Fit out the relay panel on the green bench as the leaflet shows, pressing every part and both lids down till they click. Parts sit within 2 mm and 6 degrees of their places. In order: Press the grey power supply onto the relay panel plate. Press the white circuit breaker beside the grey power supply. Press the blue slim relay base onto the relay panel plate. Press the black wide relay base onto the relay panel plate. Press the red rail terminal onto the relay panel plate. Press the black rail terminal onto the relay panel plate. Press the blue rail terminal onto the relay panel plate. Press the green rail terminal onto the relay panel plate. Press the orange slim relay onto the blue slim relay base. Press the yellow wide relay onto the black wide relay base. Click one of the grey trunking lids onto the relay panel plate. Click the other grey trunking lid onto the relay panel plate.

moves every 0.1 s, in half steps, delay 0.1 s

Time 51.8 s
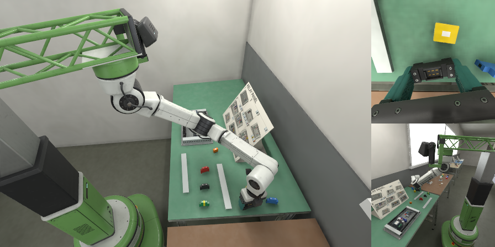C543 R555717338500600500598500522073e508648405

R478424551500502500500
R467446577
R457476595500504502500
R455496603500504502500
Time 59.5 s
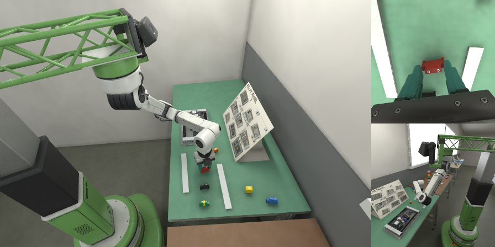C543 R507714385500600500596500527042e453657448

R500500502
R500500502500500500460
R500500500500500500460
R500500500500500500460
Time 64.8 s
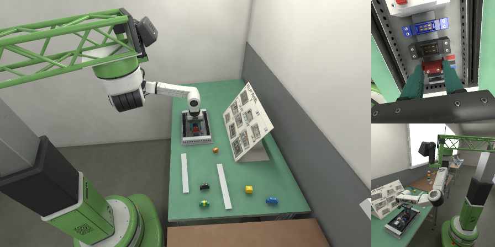C543 R498711460500600500600500503038e419628469

R505466422
R507478398500498502500
R508490388500498502500
R508496388500498500500
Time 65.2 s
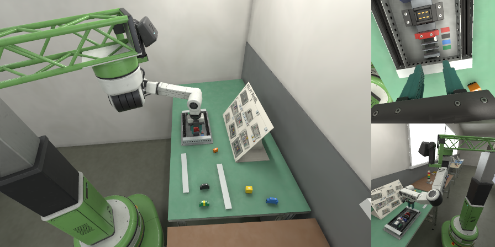C543 R499704443500600500600500504039e422628470

R508498388500498500500
R508496388500498500500
R508496388500498500500
R508496388500498500500
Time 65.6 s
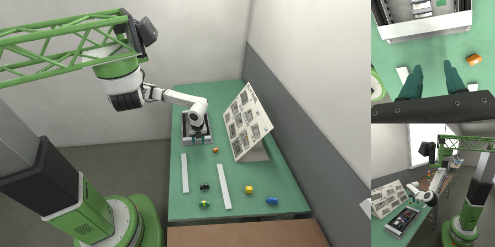C543 R501704417500600500600500506042e435638466

R508498388
R508498388500498500500
R508496388500496500500e572558444
R510496388e574556438
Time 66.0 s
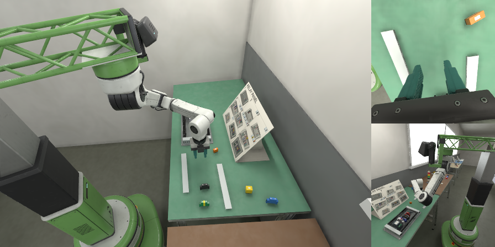C543 R503703396500600500600500507042e446646460

R508496388500498500500e594530447
R508498390500498500500e612508454
R508502390e614500446
R507510404498498500500e590504443
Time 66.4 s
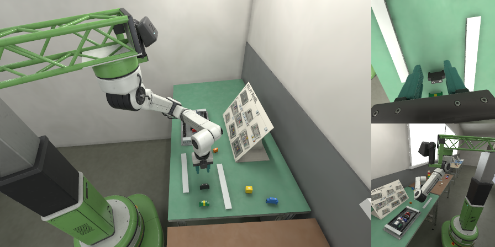C543 R504703372500600501600500509042e466653448

R504522428e552512450
R503524456
hold
hold
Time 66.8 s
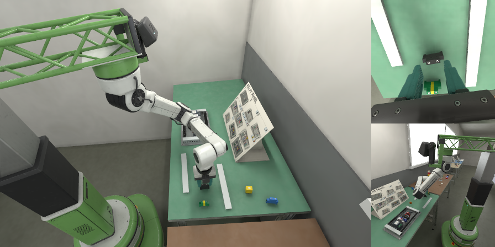C543 R505707359500600500599500510042e479656437

R500500500500500500500
hold
hold
R500514502
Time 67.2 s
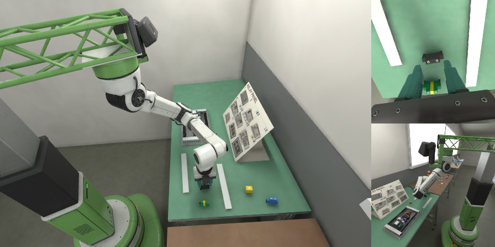C543 R505707359500600500599500510042e479656437

R500528502
R500536500
R500534500
R500520500
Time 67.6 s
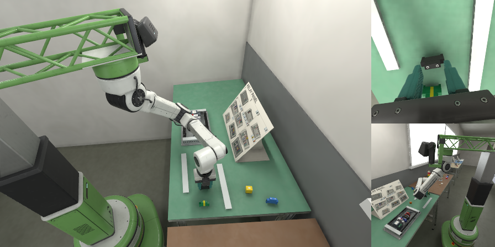C543 R505713359500600500599500510042e478656437

R500506500
hold
R500500498500500500460
R500500500500500500460
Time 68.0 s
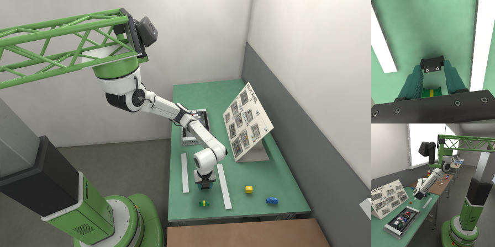C543 R505714359500600500599500510042e477657437

R500500500500500500460
hold
R500500500500500500464
hold
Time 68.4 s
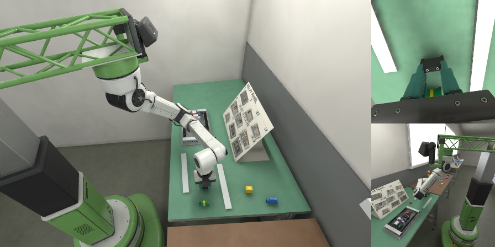C543 R505714359500600500599500510029e477657437

hold
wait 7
R500480510
R497460526
R494456558500502500500
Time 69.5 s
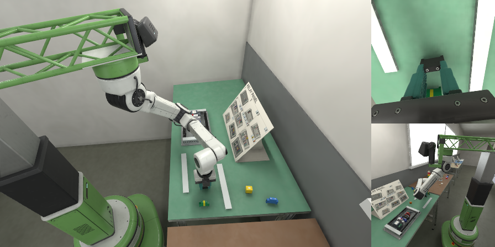C543 R505713360500600500599500510029e477656438

R493466588
R493478604
R492488608500502502500
R490492608
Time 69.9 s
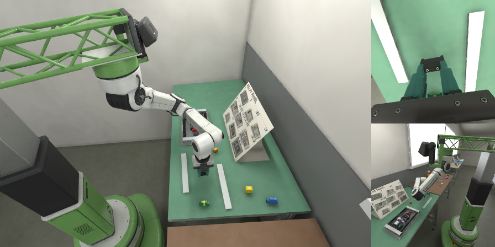C543 R504705379500600500600500509029e467645456

R490492608500504500500
R492492608
R492492608
R490490608500502500500
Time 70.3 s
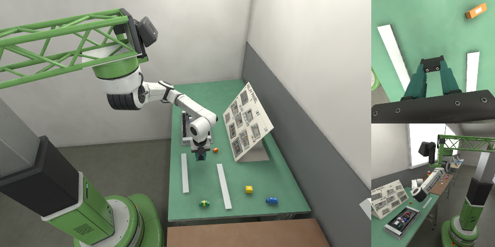C543 R503704399500600500600500507029e455635466

R490490608
R492492610500502500500
R492492610
R492492608502502500500
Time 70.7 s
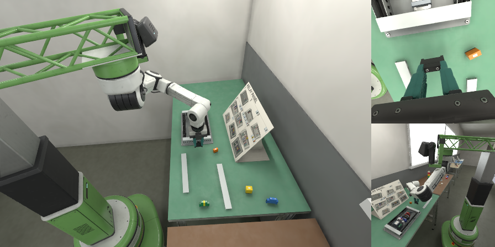C543 R501702425500600500600500505029e436620475

R492492608502504500500
R492500606
R493510600500502500500
R494526574
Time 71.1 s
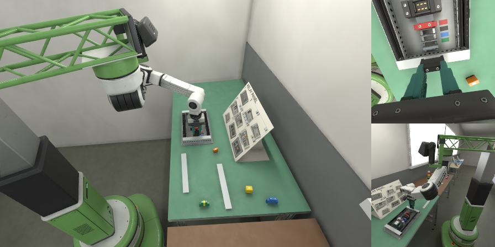C543 R499701445500600500600500504029e429613476

R497536544
R497528518
R500510506
hold
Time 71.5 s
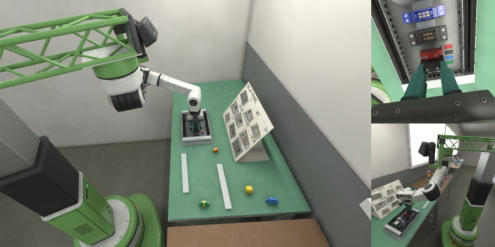C543 R498707456500600500600500503029e426615476

hold
hold
R500504498
R500510498
R500520498
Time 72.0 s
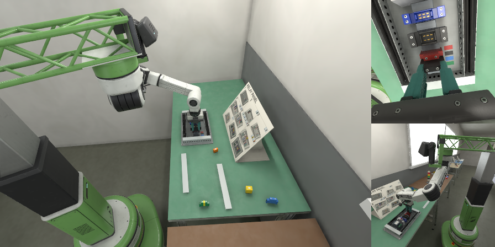C543 R498708456500600500600500503029e426615476

R500526500
R500530500
R498532500
R498526500
